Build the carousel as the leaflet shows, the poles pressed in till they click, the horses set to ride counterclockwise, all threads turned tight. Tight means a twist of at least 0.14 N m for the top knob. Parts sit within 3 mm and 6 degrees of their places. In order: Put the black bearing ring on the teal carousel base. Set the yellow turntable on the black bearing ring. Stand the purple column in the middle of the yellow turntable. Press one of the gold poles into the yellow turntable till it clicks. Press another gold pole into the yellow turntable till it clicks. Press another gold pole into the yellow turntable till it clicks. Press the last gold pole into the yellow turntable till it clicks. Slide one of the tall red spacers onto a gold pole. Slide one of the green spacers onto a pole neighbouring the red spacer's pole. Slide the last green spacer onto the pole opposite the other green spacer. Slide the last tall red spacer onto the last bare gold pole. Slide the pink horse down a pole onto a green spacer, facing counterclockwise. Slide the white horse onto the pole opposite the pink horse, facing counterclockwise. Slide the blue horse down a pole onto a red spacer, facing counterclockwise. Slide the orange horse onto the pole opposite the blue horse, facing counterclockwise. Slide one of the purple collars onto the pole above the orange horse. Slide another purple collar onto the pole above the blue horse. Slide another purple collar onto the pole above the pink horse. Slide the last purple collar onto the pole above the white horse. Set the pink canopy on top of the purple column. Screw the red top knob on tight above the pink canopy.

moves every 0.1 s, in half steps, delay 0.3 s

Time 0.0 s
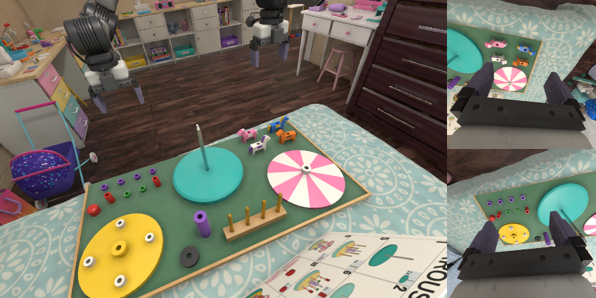C544 R419570376500600500593500537094e387529451 L530565421500600500593500537094e585523482

hold
B505500500
B517500500
B533500500
B546500499
B552500499
B550500499
B541500500
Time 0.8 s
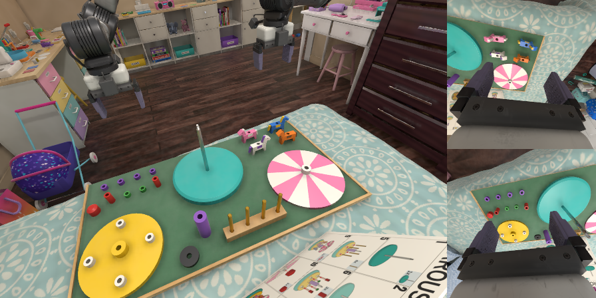C544 R423570365500600500593500537094e391529440 L535565410500600500593500537094e589523470

B526500500
hold
hold
hold
hold
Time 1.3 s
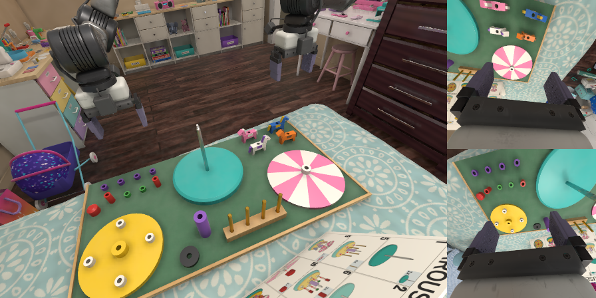C544 R430570346500600500593500536094e398529422 L542564391500600500593500536094e596523453

hold
hold
hold
hold
hold
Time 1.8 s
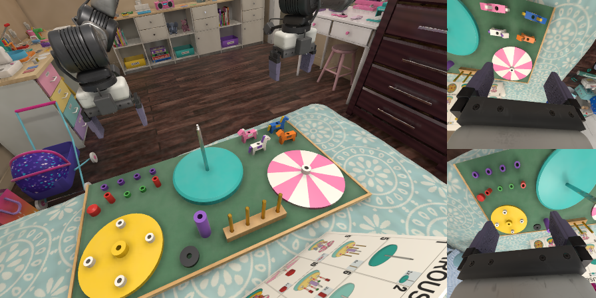C544 R429570348500600500593500536094e398529423 L541565393500600500593500536094e596523453

hold
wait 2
R500498500e499508498 L500498500e502506499
Re497512497 Le503510497
Re497512497 Le503512497
Re497512497 Le501510496
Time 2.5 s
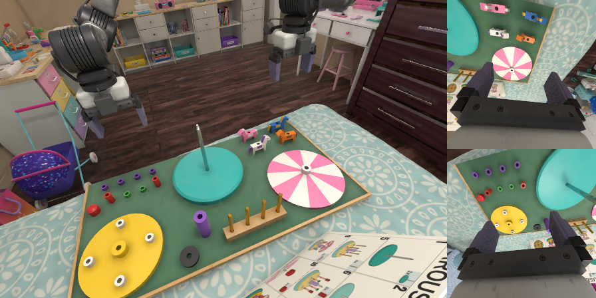C544 R429570348500600500593500536094e398530423 L541565393500600500593500536094e596524453

Re497514497 Le503512495
Re497516495 Le503514495
Re495518495 Le503516495
Re495520495 Le501518494
Re496522493 Le502520492
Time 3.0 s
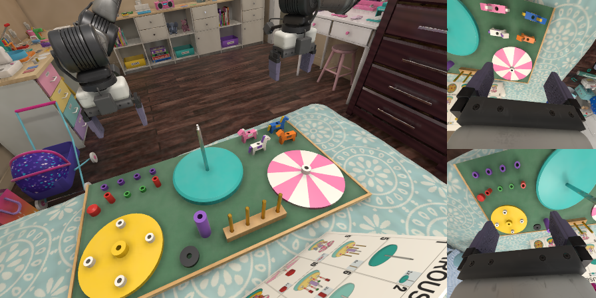C544 R429570348500600500593500536094e397534422 L541565393500600500593500536094e597527452

Re496522493 Le502520492
Re496524493 Le502522492
Re496526491 Le502522490
Re496528491 Le503524488
Re497528489 Le503526488
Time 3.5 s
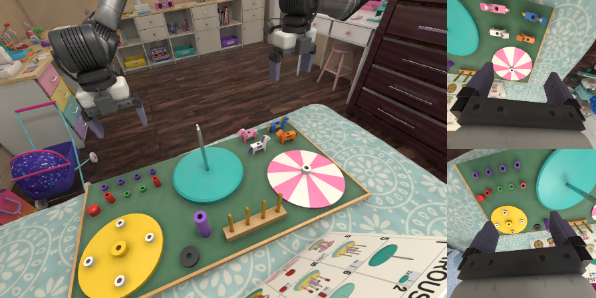C544 R429570348500600500593500536094e396538421 L541565393500600500593500536094e597531451

Re497528489 Le501526488
Re497530489 Le501526488
Re499530487 Le501526488
R500500500e499530487 Le499526487
Re495524486 L500498500e499526487
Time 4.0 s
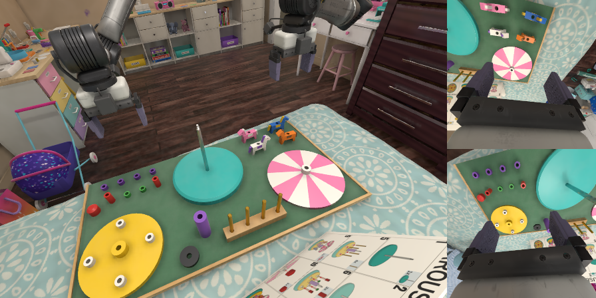C544 R429570348500600500593500536094e394546419 L541565393500600500593500536094e598538448

Re486514484 Le499524487
Re475506483 Le502522486
Re473502483 Le502520484
Re475502483 Le504518485
Re477502484 Le509508482
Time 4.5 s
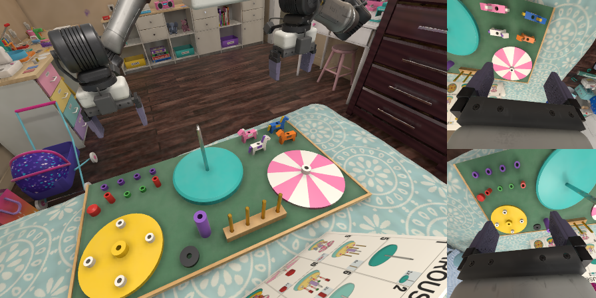C544 R429570348500600500593500536094e391553414 L541564393500600500593500536094e598546444

Re479502484 Le513504483
Re483504485 Le513504483
Re485506486 Le510504484
Re485504486 Le510504484
Re485502486 Le508504484
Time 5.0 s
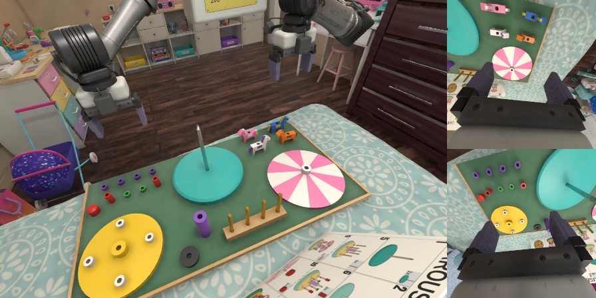C544 R429570348500600500593500536094e385553410 L541564393500600500593500536094e601549439

Re485504486 Le508504485
Re487504486 Le508504485
Re486502488 Le507504487
Re488502489 Le505504487
Re490504489 Le505504489
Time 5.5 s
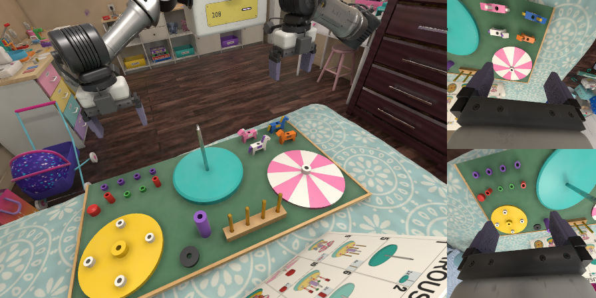C544 R429570348500600500593500536094e381554406 L541564393500600500593500536094e603550435

Re492504490 Le505504489
Re492504490 Le504504491
Re492504492 Le504504491
Re494506492 Le502504492
Re496506493 L500502500e502504492
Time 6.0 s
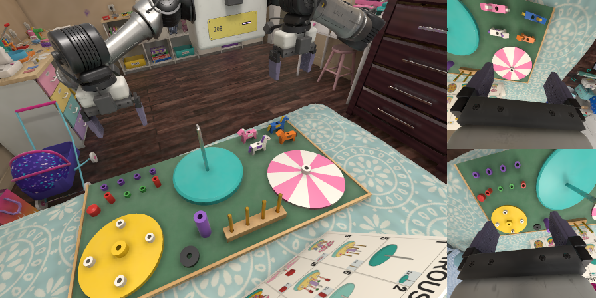C544 R429570348500600500593500536094e379555403 L541564393500600500593500536094e605551432

Re496506493 Le502504492
R500502500e498508493 Le501506494
Re497506495 Le500506494
Re497504495 Le499504496
Re499504496 Le501502496
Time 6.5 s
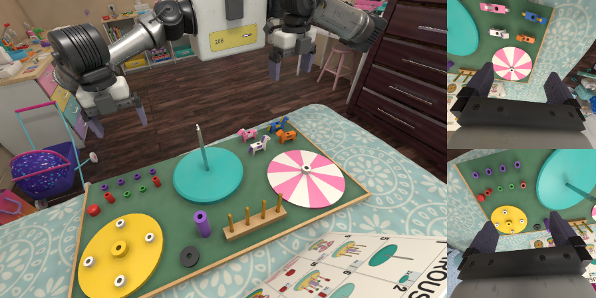C544 R429570348500600500593500536094e377557401 L541565393500600500593500536094e605552430

Re499502498 Le500500498
Re499500498 Le500502498
hold
Re499502498 Le498504500
hold
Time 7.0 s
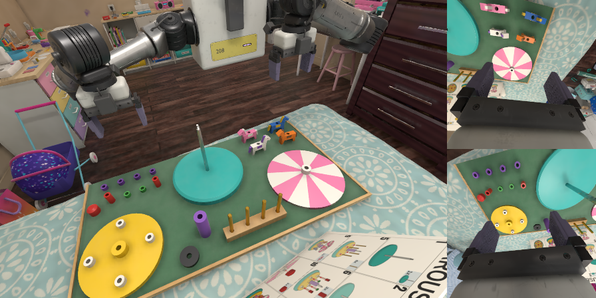C544 R429570348500600500593500536094e377558400 L541564393500600500593500536094e605553429

R500502500e500504500 Le500504498
Re500500500 Le502500499
L500504500
hold
hold
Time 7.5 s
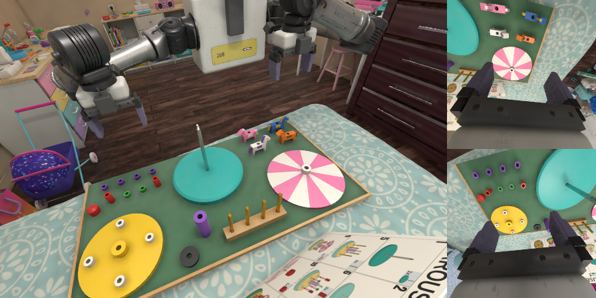C544 R429570348500600500593500536094e377558400 L541565393500600500593500536094e605553429

hold
L500500500
R505502497502504499500
R513506491505512495500e506498493
R522510485509520490500e509494490
R532512479514530487500e517490482
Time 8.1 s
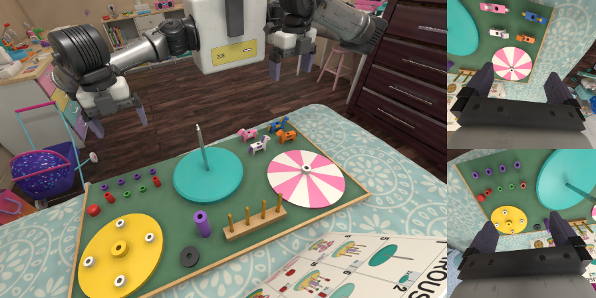C544 R430570348500600501594499535094e377558400 L541565393500600500593500536094e605553429

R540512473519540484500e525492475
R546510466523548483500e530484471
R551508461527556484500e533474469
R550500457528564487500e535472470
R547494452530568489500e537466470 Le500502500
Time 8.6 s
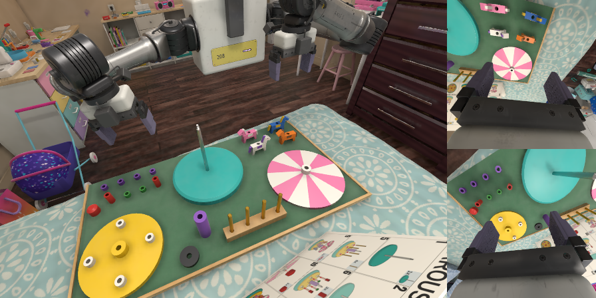C544 R439573342515598513599484503094e382556394 L541565393500600500593500536094e605554429

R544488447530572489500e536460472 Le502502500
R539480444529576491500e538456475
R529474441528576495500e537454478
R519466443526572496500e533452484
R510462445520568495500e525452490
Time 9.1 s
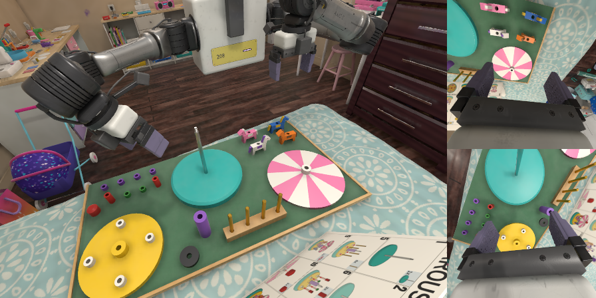C544 R451571328538590523577483438094e393546386 L541565393500600500593500536094e605554429

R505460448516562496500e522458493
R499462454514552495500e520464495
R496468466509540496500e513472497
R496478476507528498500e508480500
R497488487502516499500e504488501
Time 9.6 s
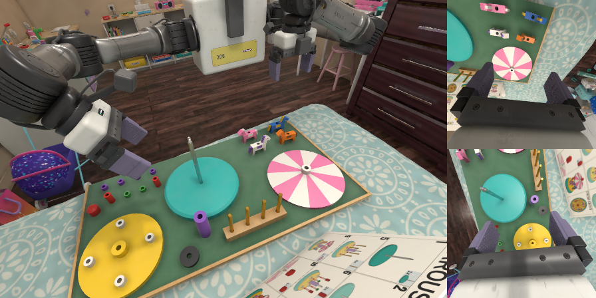C544 R454562315551585513531496405094e399536383 L541565393500600500593500536094e605554429

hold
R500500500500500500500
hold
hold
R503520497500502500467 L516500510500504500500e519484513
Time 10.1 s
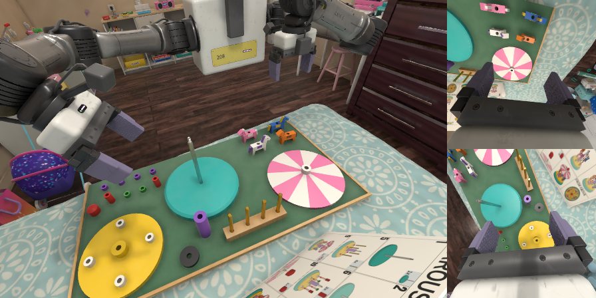C544 R453557310555583507513500401094e401531383 L541565393500600500593500536094e605554429

R507544489500504498500 L532500519498510500500e544470530
R511574482499512496500 L547500526496520499500e557460544
R514594477500520494500 L552502530496530499500e557458550
R513602474500524492500 L552500530496534499500e560460557
R511608474500524492500 L551502527494536499500e555458560
R511606472500524492500 L549500527494536500500e552458563
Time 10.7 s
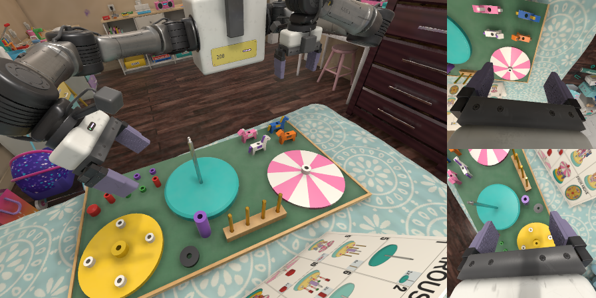C544 R455566308556582505508500400094e401535382 L547565396500600498596500529094e613549434

R513608472498526491500 L551500527494536500500e548476562
R513608472498526491500 L553500528496536501500e541498556
R511604474498524493500 L551500526496536501500
R510594476498520493500 L549500525494536500500
R509582480497518495500 L549502525494536500500
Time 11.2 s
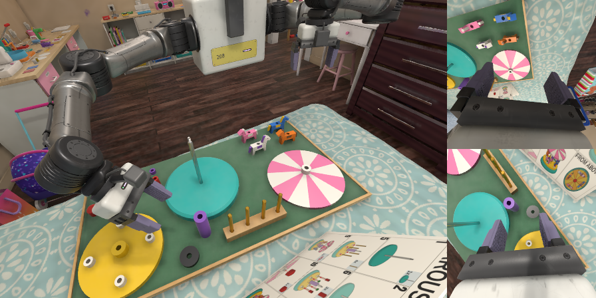C544 R459598300563577490483500401061e403551380 L562565405499600492600500492094e630539454

R505560487 L551502526496536501500
R504538493499504498500 L549500525496536501500
R501520496 L550500523495536503500
R500510498 L548502523495536503500
L550502523495536503500
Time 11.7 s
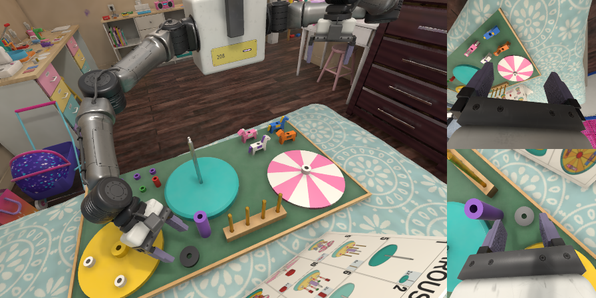C544 R461619295564574480469500405061e408562379 L576565412495599488591500458094e639543469

R500504500 L550502523497536503500
L550500523497534503500
L548500523495534503500
L548502523495536505500
L546502522497536505500
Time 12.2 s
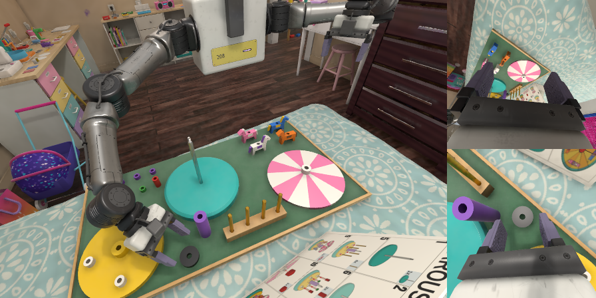C544 R461622294564574479469500405061e409564379 L590566418487598487572500430094e645547485

L545500520499532504500
L539500518500526502500
L531502514500516502500
L524500512500508502500
L518500511500504500500
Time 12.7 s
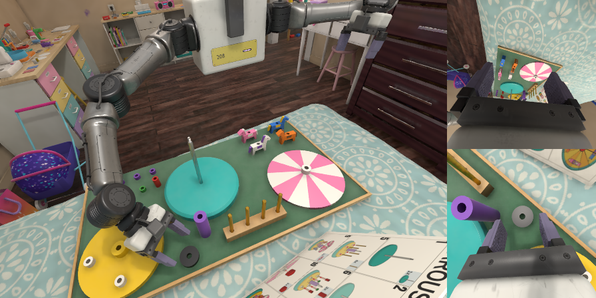C544 R461622294564574479469500405061e409564379 L602566424479597489546500411094e647549498

L511500507
hold
hold
hold
R511510497501502502500
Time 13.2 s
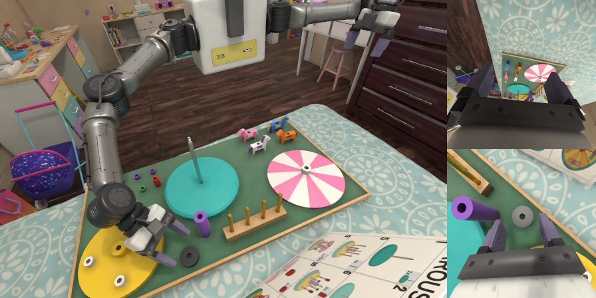C544 R461622294564574479469500405061e409564379 L607566427478597491540500408094e647550502

R522522493
R531528491
R529528491500500500494
R520520493
R511512497 L500500500
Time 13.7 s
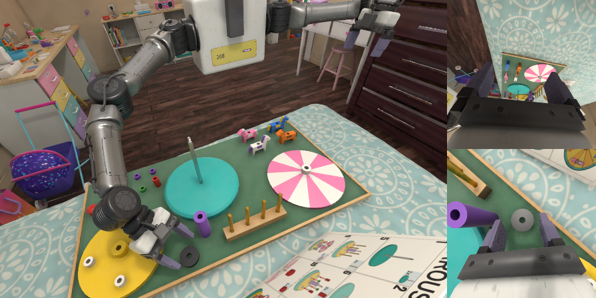C544 R465626293563575479468500405061e414566377 L607566426478597491540500409094e647550501

R505504497
hold
hold
R500500500500500500479
R500500500
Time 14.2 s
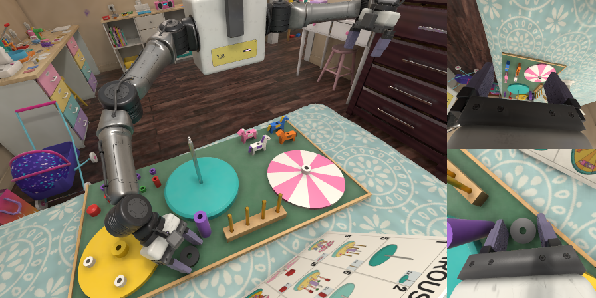C544 R468629292563575479468500405055e418568376 L607566427478597491540500409094e647550501

hold
hold
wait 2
R502480500
R501456504e477468500
R498426510500498500500e462448505 Le503494503
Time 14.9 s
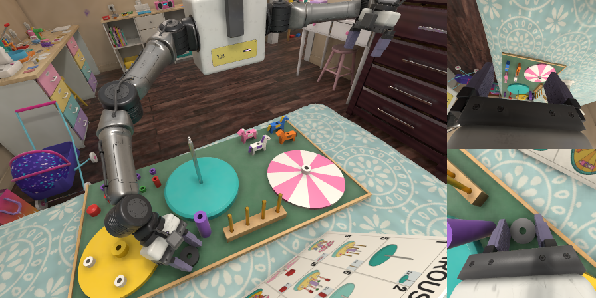C544 R468629292563575479468500405047e418568376 L607566427478597491540500409094e647550502

R496408517500496500500e455438507
R495396521500494500500e456434509
R496394524500492500500
R497394526500492500500
R497394526500492498500
